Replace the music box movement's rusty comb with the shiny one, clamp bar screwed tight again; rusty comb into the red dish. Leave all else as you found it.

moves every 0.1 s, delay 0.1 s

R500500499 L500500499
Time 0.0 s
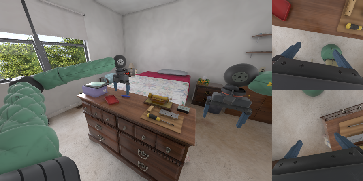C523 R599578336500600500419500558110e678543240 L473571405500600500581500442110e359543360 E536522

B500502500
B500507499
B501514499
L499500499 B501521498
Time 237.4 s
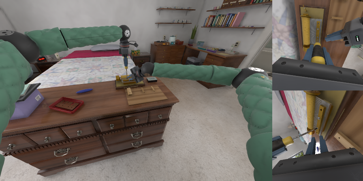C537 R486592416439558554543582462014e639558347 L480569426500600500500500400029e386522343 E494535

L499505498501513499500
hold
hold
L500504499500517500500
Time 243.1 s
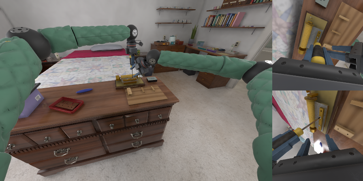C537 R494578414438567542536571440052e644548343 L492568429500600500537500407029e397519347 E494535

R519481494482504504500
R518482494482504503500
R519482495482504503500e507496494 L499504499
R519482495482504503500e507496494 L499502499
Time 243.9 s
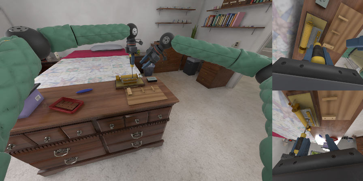C537 R511562409434574511519531407052e651545336 L492565429500600500538500407029e397518346 E494535

R517481494483504503500 L505487488495486492500
R515484494484504503500 L505496487495485491500
R506492496488503503500 L506501487495484491500
R498501497493501502500 L507501488494484491500
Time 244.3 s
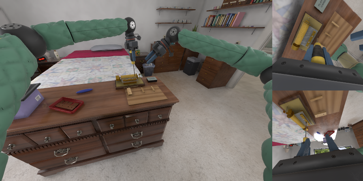C537 R519554407430572497512507401052e653545334 L495559424512599495555489417029e393517345 E494535

R496504498497500500500 L507500489494484491500
L506500487495484491500e488507498
L506501487495485491500e487507497
L506500487495484491500e486507496
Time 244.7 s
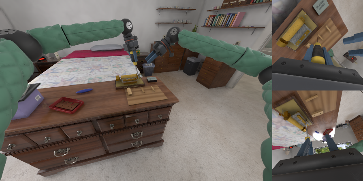C537 R519555407429570492511500401052e653546334 L498559419526596491571475434029e388520343 E494535

L506501488495484491500
L507500489495485491500
L506500489495485491500
L506500489494484491500
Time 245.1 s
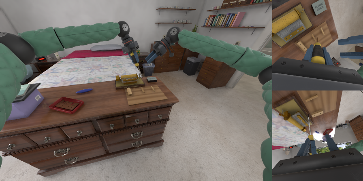C537 R519554407429570493511500401052e653546335 L501559415541591492580460454029e381523341 E494535

L505500489494484491500e487505495
L506500489495485491500
L506499490495485491500
L506500489495484491500
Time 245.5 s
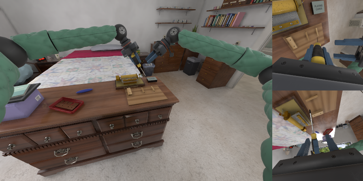C537 R519555407429570493511500401052e653546334 L504560410554584496582447478029e374525338 E494535

L506499490495485492500
L505499490495486492500
L505499492496489494500
L502501493498492495500
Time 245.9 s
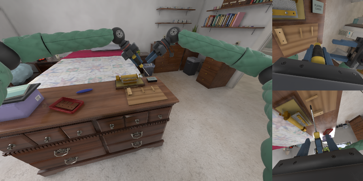C537 R519555407429570493511500401052e653546335 L507559407564577504577436501029e368526335 E494535

L501501496499496497500
L499500499e500500500
hold
hold
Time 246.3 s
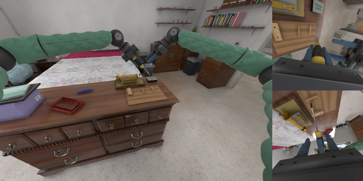C537 R519555407429570493511500401052e653546335 L508560405567574507574433508029e366526333 E494535

R492507497e497500503
R485514496e494502506
R482517496e492505508
R482517496e491507509
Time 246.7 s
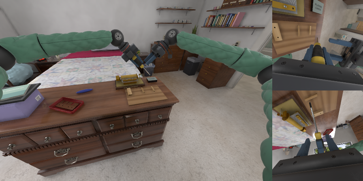C537 R516558406429570493511500401052e652546335 L508560405567574507574433508029e366526333 E494535

R485514496e493505507
R490509497
R494505498
hold
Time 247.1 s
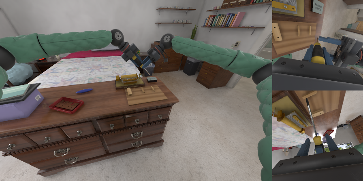C537 R510563405429570493511500401052e650547338 L508559405567574507574433508029e366526333 E494535

hold
R500500499500501500460
R500500499500501500460
R500499499500500500460
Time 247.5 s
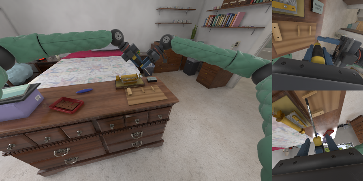C537 R510564405429570493510500401044e650548338 L508559405567574507574433508029e366526333 E494535

R499499499500500500467
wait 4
L500500499500500500529
hold
hold
